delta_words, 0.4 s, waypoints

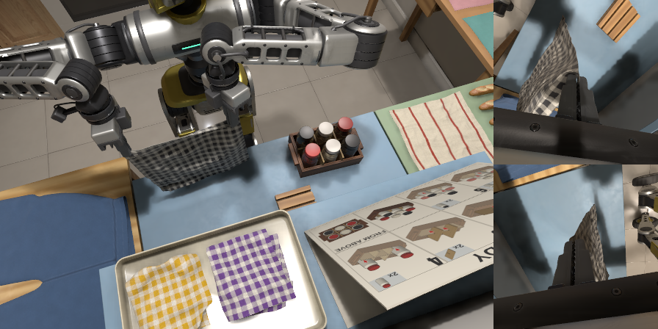R -312 674 327, 6 97 -22, -28 22 93, 2. L -61 672 401, 7 97 -22, 66 -21 -72, 2. Base. Camera 1849, -4 92 39, 100 4 0

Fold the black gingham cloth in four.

R right 1 down 16 near 2 tipaway 0 close 2 L down 16 near 1 tipaway 0 open 1
